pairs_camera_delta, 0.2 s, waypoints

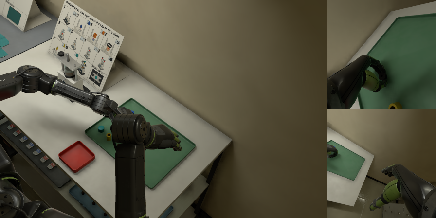R -28 121 960, -11 67 74, 76 -42 50, 96, tips 15 -12 123, 21 106 124, 4 106 125, -13 107 122, -28 104 102. L -169 93 1519, -11 67 73, -86 30 -41, 19, tips 15 -29 124, 24 -63 125, 6 -63 125, -10 -43 56, -22 -42 51. Base. Camera 2017, 11 -67 -74

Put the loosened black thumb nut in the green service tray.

R: position x=+0 y=+0 z=+0 rotation rx=-0.1 ry=+0.0 rz=+0.0 | L: position x=-1 y=+1 z=+2 rotation rx=-0.1 ry=-0.2 rz=+0.1 grip=-15 thumb thumb_x=+0 thumb_y=-10 thumb_z=-2 index index_x=+0 index_y=+3 index_z=-1 middle middle_x=+0 middle_y=+6 middle_z=-2 ring ring_x=+0 ring_y=+0 ring_z=+0 little little_x=+1 little_y=+1 little_z=+1 | base forward=+0 left=+0 turn_left=+0.0
